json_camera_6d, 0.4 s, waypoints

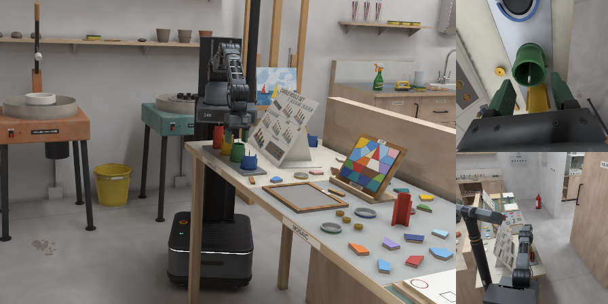R 34 -50 1999, -5 96 26, -91 7 -41, 60. Base. Camera 1426, 5 -96 -27
{"arm": {"position": [0.034, -0.050, 1.999], "rotation": [0.413, 0.261, -0.872, -0.909, 0.065, -0.411], "gripper": 0.060}, "base": [0.000, 0.000, 0.000]}

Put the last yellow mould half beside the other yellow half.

{"arm": {"position": [0.070, -0.144, 2.001], "rotation": [0.351, 0.266, -0.898, -0.935, 0.053, -0.350], "gripper": 0.060}, "base": [0.000, 0.000, 0.000]}
